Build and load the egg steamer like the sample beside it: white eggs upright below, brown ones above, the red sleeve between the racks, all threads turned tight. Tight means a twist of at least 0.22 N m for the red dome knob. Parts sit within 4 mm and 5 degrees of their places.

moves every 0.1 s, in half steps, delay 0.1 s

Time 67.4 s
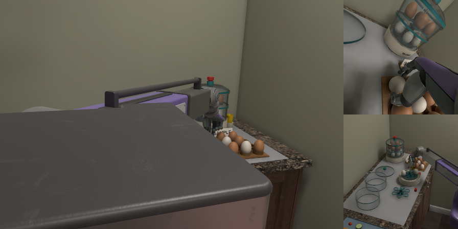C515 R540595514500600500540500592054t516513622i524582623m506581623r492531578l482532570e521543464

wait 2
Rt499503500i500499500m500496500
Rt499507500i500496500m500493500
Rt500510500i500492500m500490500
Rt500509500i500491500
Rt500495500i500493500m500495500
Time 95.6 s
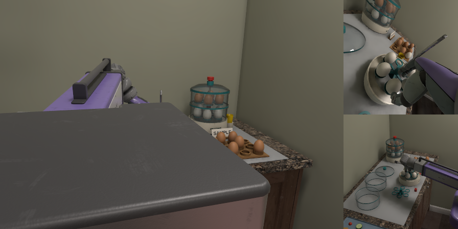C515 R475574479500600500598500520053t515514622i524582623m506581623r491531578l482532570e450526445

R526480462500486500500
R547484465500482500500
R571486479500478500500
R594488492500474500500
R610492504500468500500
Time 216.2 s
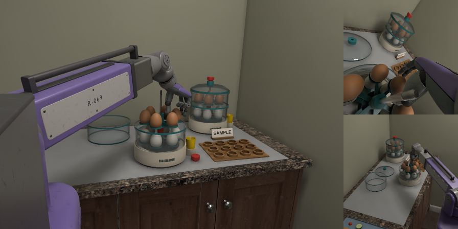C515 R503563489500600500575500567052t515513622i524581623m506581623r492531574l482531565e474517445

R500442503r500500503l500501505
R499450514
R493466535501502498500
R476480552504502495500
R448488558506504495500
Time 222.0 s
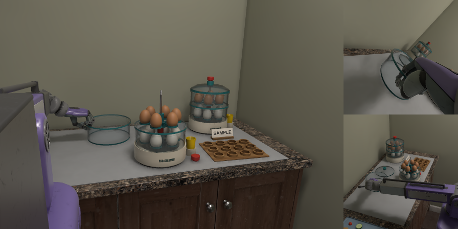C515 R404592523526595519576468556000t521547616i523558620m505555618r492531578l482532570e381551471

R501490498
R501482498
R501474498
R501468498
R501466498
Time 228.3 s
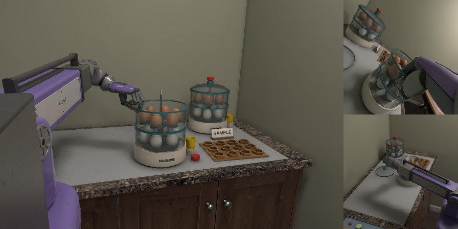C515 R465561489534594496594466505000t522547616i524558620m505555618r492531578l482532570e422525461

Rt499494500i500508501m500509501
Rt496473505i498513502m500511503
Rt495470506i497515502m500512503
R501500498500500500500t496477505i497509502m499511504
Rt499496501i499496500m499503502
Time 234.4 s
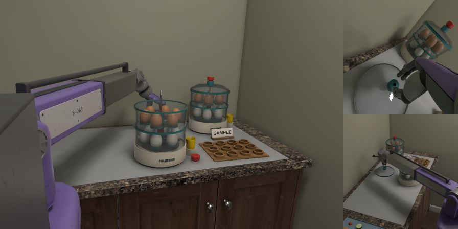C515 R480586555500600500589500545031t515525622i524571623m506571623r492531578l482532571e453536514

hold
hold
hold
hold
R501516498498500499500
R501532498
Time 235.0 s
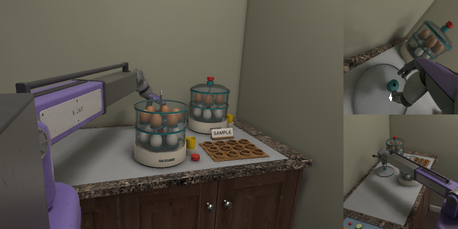C515 R480586555500600500589500545045t515518622i524578623m507577623r492531578l482532571e453536514

R501540498
R501534498
R501520498
R501508498
hold
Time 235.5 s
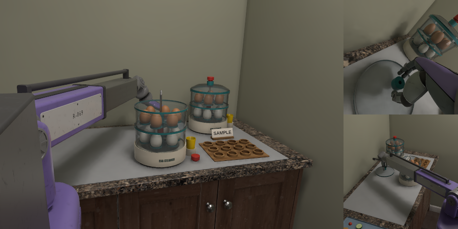C515 R481594555500600499589500545045t515518622i524578623m507577623r492531578l482532571e453543515

hold
R500496497
Rt500504500i500497500m500496500
Rt500507500i500493500m500493500
Rt500510500i500490500m500490500
Rt500511500i500489500m500489500
Rt500500501i500492500m500495500
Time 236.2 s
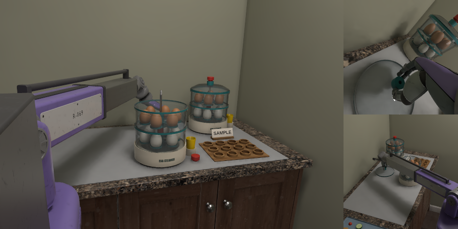C515 R480594555500600499589500545032t515524622i524571623m506570623r492531578l482532571e453543515

Rt500500499i500499500m500499500
Rt501507497i499498499m500497498r500500498l501500499
Rt502515495i499495498m499494497r500499496l501499496
Rt502518495i499493498m499492497l502499496
Ri499492498r500499496l502499496
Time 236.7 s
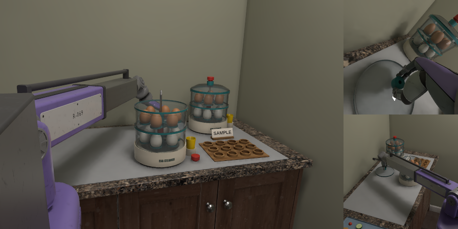C515 R480594555500600499589500545027t515526621i524567623m506567623r492531577l482532569e453543515

Rm500492497r500499496l502499496
Ri499491498r500499496l501499496
R500490497r500499496l501499496
R500480497r500499496l501499496
R501462496t501515495r500499496
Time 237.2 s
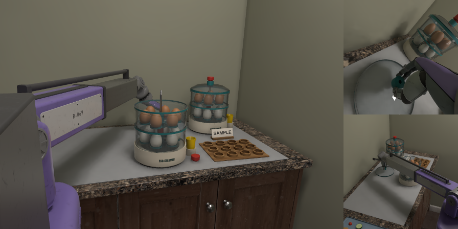C515 R480594555500600499589500545025t515526621i524567623m506567623r492529572l484530562e453543515

R502444494r500499496l500500498
R504424485500498500500r500499496l500501499
R505404476500496500500
R508390466500494500500r500500497l500501499
R509384462500492500500
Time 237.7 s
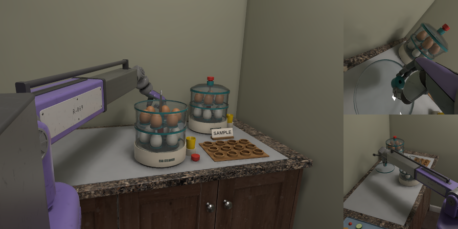C515 R481578552500600499588500547025t515526621i524567623m506567623r492528567l483530558e454526510

R508384460500492500500
R508386460500492500500
R508388456500492500500r500501498
R510392450500490500500
R510396437500490500500
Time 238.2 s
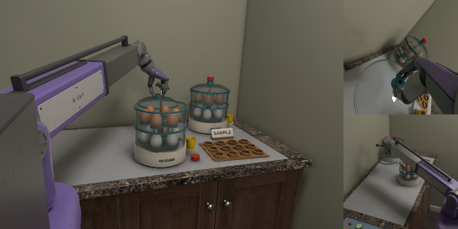C515 R483551543500600500585500553025t515526621i524567623m506567623r492528565l483531557e457503499

R509406426500492500500
R507418415500494500500
R507426405500494500500
R509438396
R510450392500496500500
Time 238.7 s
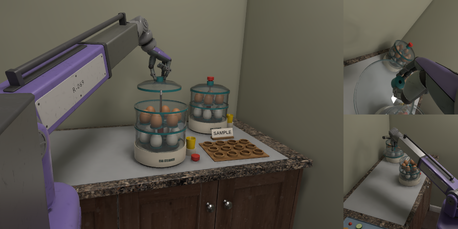C515 R485532526500600500582500557025t515526621i524567623m506567623r492529565l483531557e459489484

R508464388
R509480383
R509494383499498502500
R508510390
R508518408
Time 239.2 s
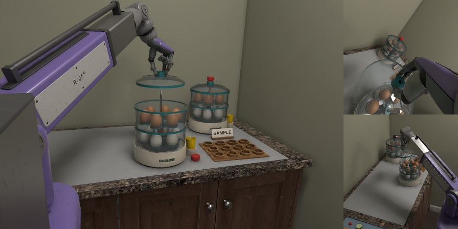C515 R487525500500600501580499559025t515526621i524567623m506567623r492529565l483531557e460484458

R506526426
R503530450
R501534473
R500528490
hold
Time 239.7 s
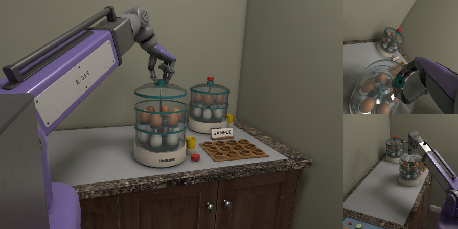C515 R488531484500600500580500560025t515526621i524567623m506567623r492529565l483531557e460491442

hold
hold
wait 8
R500500500
hold
hold
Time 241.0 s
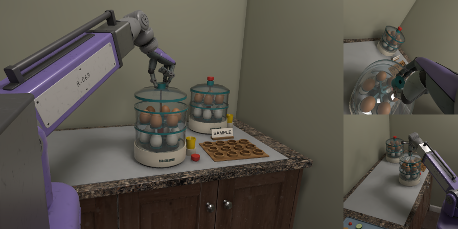C515 R488534484500600500580500560025t515526621i524567623m506567623r492529565l483531557e460492442

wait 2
R501498498
R503500500497500500500
R503504500
R502506501
R500506500
R498506499
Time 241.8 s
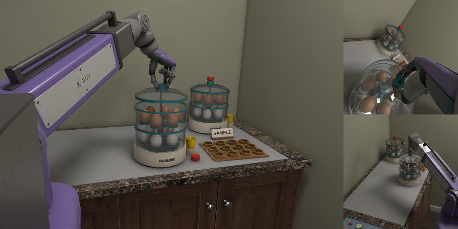C515 R488535484499600499580501560025t515526621i524567623m506567623r492529565l483531557e461493443

R500504497
R500504497
R501506498
R500508500
R500510500
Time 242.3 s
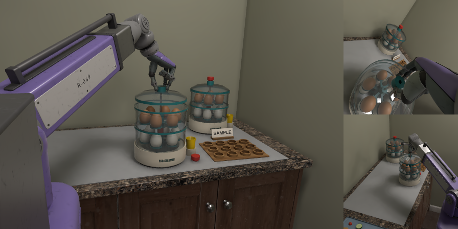C515 R488537484499600499580501560025t515526621i524567623m506567623r492529565l483531557e461495443

R500510500
R500510497
R500510497
R500510497
R500510500
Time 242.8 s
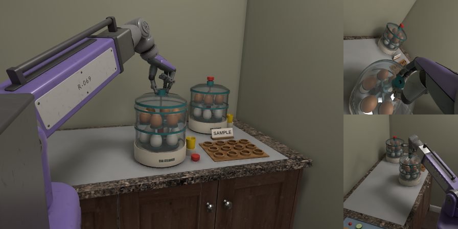C515 R488540484500600499580501560025t515526621i524567623m506567623r492529565l483531557e461498443

R500510500
R500510500
R500508497
R500508497
R500510500
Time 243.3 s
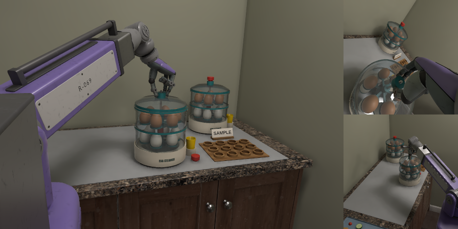C515 R488542484499600499580501560025t515526621i524567623m506567623r492529565l483531557e461499443

R500510500
R500498500
hold
hold
hold
hold
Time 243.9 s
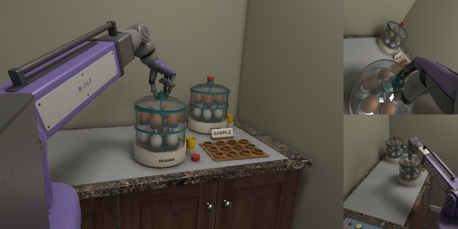C515 R488543484499600499580501560025t515526621i524567623m506567622r492529565l483531557e461500443

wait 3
R500496500
R498496499500500497500
R498496499501500496500
R498498499501500496500
R499502502500500497500
hold
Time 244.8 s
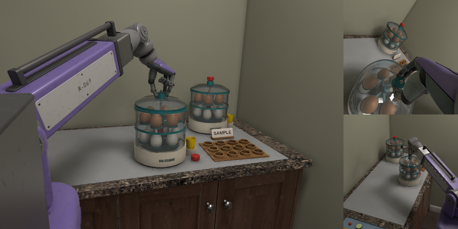C515 R488542484502600499580499560025t515526621i524567623m506567623r492529565l483531557e460500442

R497502500
R497500498
hold
R498500496t501515496i498490498m500493498r499500498
R501500496
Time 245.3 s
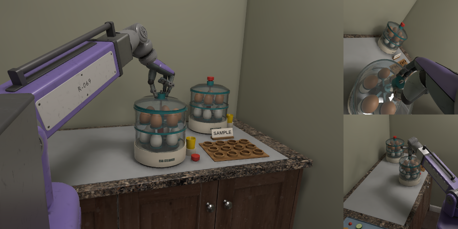C515 R488543484502600499580499560025t515527621i524567623m506567623r492529565l483531557e459500443

hold
R504500498
hold
R504500501
hold
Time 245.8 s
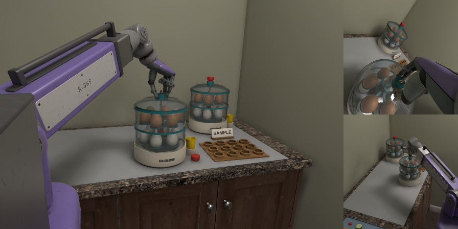C515 R488543484502600499580499560026t514526621i523567623m506567623r492529564l483531557e460501442

R502498501
R499498502
R498500499
R498502499
R500506497
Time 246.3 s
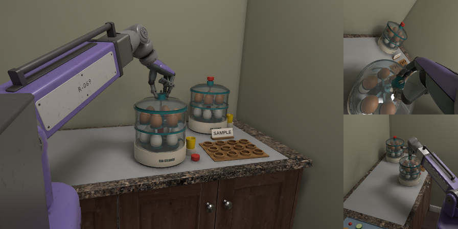C515 R488543484502600499580499560026t514526621i523566623m506566623r492529564l483531557e460501443

hold
R498504499
hold
hold
hold
hold
hold
Rt503516496i499491498
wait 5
R500498500
hold
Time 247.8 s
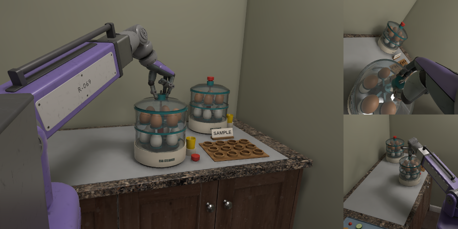C515 R488544484502600499580499560025t514526621i524566623m506567623r492529564l483531557e459501442

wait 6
Rt502512497i499493498m500494498r500500499
Rt501504499i499498499m500498499
Rt500499500i500501500m500501500r499500500l499500500
Rr499500500l499500500
Rt500499500m500501500r500500499l501500500
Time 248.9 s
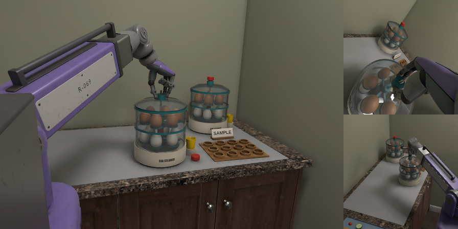C515 R488544484502600499580499560028t515525622i524568623m506568623r492528565l482531556e459501443

Rt500499500i500501500m500501500r501500500l501500500
Rt500497500i500503500m500503500
Rt500494500i500507500m500508500r500500503l500500502
Rt500493500i500508500m500508500r500499505l500500508
Rt500496500r499502509l500499508
Rl500501508
Rr500501504
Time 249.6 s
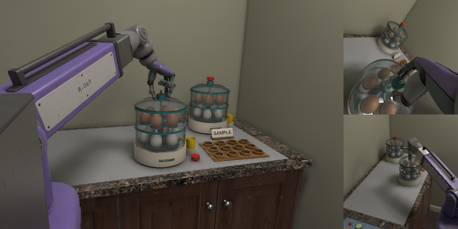C515 R488544484502600499580499560044t514518622i524577623m506577623r492528570l482530562e459501443

R501496498r500501503
R501482498r500501503l500501502
R501464498l500501502
R501452498l500501504
R502450497
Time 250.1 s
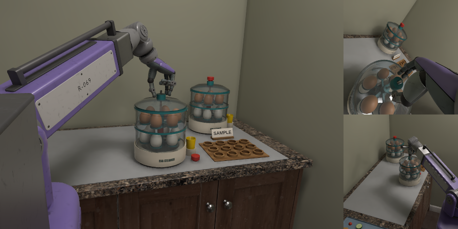C515 R488541484502600499580499560045t514518622i524578623m506577623r492531577l482532568e460499443

R517466491502498501500r500500501l500500502
R533486483505496504500
R552506474506492505500
R567518468510490507500
R585528461513486510500
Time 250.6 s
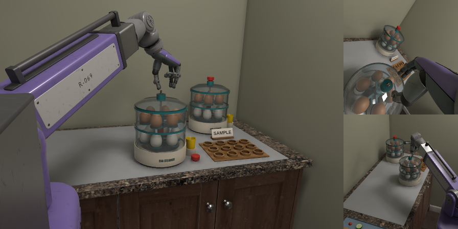C515 R494534481500600501579499562045t514518622i524578623m506577623r492531579l482532570e465494439

R596538457515484514500
R598550457519484517500
R592566462520484520500
R573586473520484520500
R555602487520482520500
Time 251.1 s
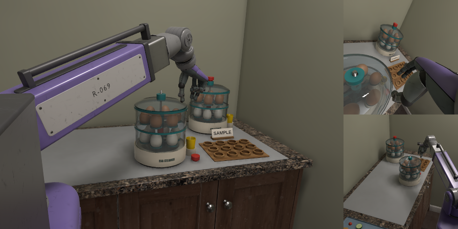C515 R515545473487598513570500571045t514518622i524578623m506577623r492531579l482532570e489504425

R534614501518484519500
R522618511515486517500
R511620518512488514500
R509616522509488512500
R503606522506488509500
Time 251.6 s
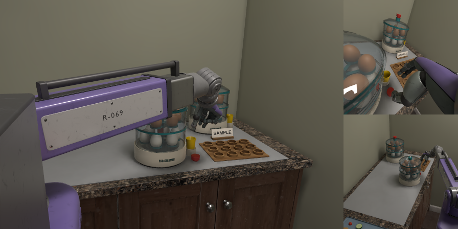C515 R523572473470592523560500580045t514518622i524578623m506577623r492531579l482532570e506528420

R500592523504490505500
R498570519502492501500
R499552514
R498528509500498500500
hold
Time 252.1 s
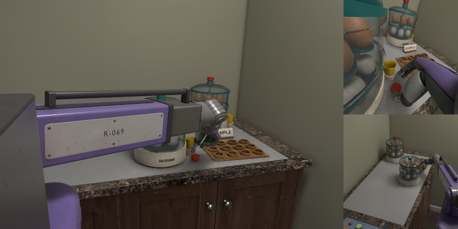C515 R524593478464590523554500584045t514518622i524578623m506577623r492531579l482532570e511548424

hold
hold
hold
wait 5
R497516500
R497534500
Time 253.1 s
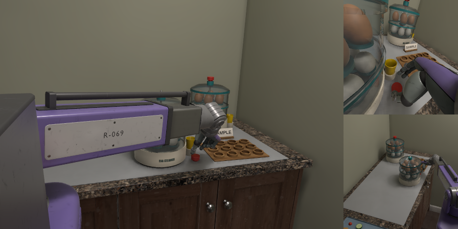C515 R523594479463590523554500584045t514518622i524578623m506577623r492531579l482532570e511548425

R500540500
R500534500
R500520500
R498508499500498500500
hold
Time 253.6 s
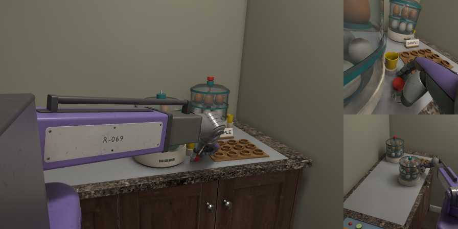C515 R523602479463590523553500585045t514518622i524578623m506577623r492531579l482532570e511554425

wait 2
Rt501503500i500497500m500496500
Rt501506500i500493500m500493500
Rt500509500i500490500m500490500
Rt500511500i500489500m500489500
Rt500510500i500495500m500494500
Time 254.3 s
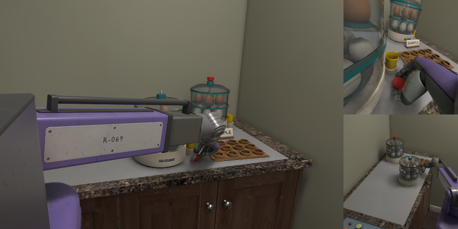C515 R523601479463590523553500585033t515523622i524571623m506571623r492531579l482532570e512554425

Rt500500499i500499499m500498499
Rt501505498i499498499m499497498r500500498l501500499
Rt501510496i499495499m499494497r500499496l501499496
Rt501512497l502499496
Rt501512497i499494499m500493498r500499496l502499496
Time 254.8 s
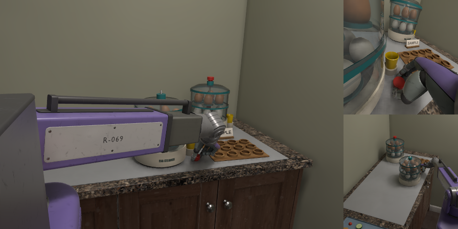C515 R523601479463590523553500585028t515525622i524568623m506568623r492531576l482531568e512554425

R500494500r500499496l502500496
R498482499r500499496l501499496
R498464499t500508498i500496499m500495499r500499496l501499496
R500444500r500499496l500499497
R503422500r500499496l500500498
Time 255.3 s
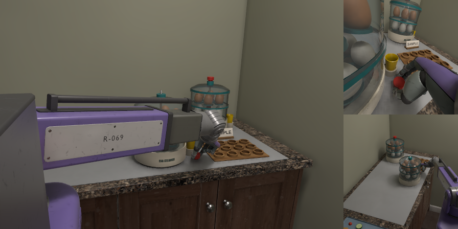C515 R523599479463590523553500585028t515525622i524567623m506568623r492529572l484530562e512552425

R504400498r500499496l500501498
R507384498
R508380499t500509498r500500496l500501498
R507380500t500511498i499495500m500494498
R502380504t501512497m500493498r500500497
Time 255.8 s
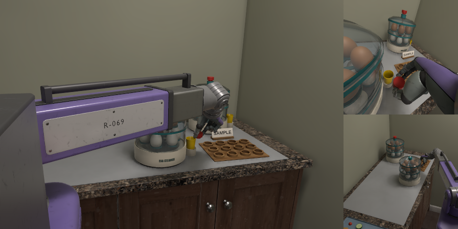C515 R525575478463590523553500585028t515525622i524567623m506568623r492528567l483531558e513532425

R490380510500502500500i499495499r500500497
R475386516500504500500
R454394520502506501500r500501498
R431406518502506501500
R413422514500508500500
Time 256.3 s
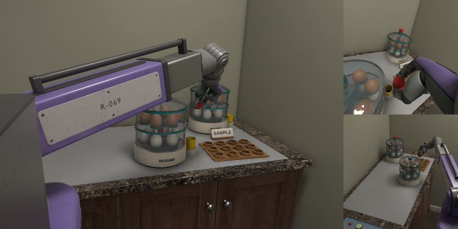C515 R521548481464590524555500584027t515525622i524567623m507568623r492528564l483531557e509509427

R400436512500508500500
R398448508502508501500
R406462501502508501500
R420474499
R433482499500504500500
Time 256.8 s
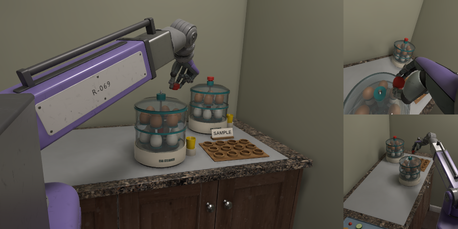C515 R497532484466590527561500579027t515525622i524567623m507568623r492529564l483531557e484497427

R452496501
R472512501
R487520500t501510497i499496499m499494498
Rt501508498i499497500m499495498
hold
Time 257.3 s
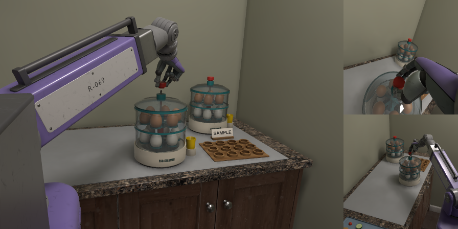C515 R489533484466590527562500578027t515525622i524567623m506568623r492529564l483531557e478498427

hold
R500500500t500508498i500496499
hold
hold
hold
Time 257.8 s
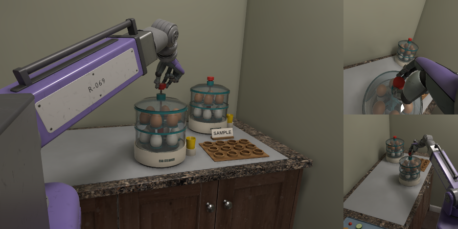C515 R489534484466590527562500578028t515525622i524567623m506568623r492529564l483531557e478499427

hold
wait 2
R498498499499500502500
R497500498
hold
R498502499
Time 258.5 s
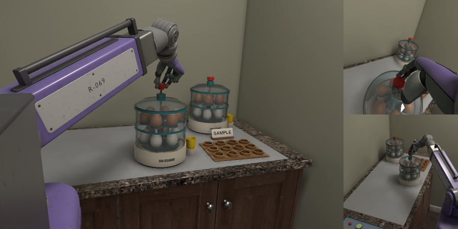C515 R488534484466590527562501578028t515525622i524567623m506568623r492529564l483531557e478499427

R500504500
R501506498
R501506498
R498506499
R498506499
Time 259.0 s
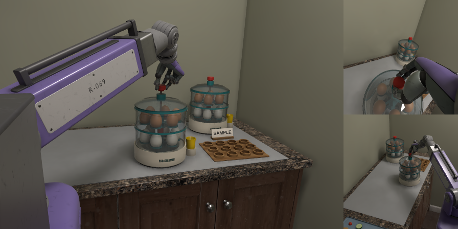C515 R489535484466590527562501578028t515525622i524567623m506568623r492529564l483531557e478500427

R500508500
R500508500
R500506500
hold
hold
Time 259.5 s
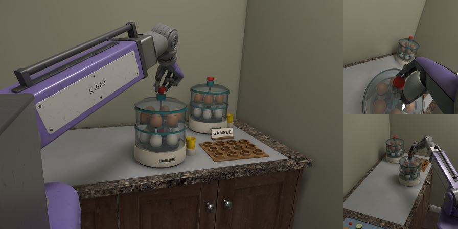C515 R489537484466590527562501578030t515524622i524568623m506569623r492529565l483531557e478501427

Rt500504499i500498500m500498500
Rt499500500i499500500m500501500r500500501
Rt500499500i500501500r500500501
Rr500500499
Rt500499500i500501500m500501500r500500499
Rt500499500i500502500m500502500
Rt500495500i500505500m500505500r500500501
Ri500506500m500506500r499500503l499501504
Rt500497500i500505500r499501509l499500508
Rl500499508
Rr500501506l500501508
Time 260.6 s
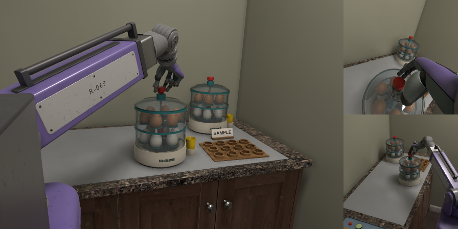C515 R488537484466590527562501578042t515519622i524575623m506576623r492529571l482531562e478501427

Rr500502504l500502504
R500498500496496495500r500501503l500502504
R499498502489488484500l500501503
R496498505484482475500r500500501
R494498505482478471500
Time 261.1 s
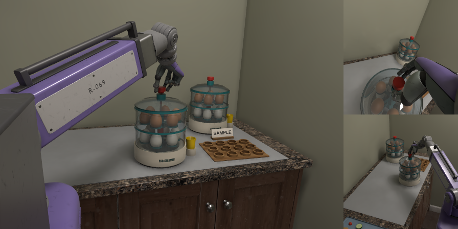C515 R489537484470593521558500581042t515519622i524576623m506576623r492531577l482533569e478501428

R495496504482478471500l500500501
R496496502482476471500
R496498505485478471500
R495498504486478469500
R496498502489482474500
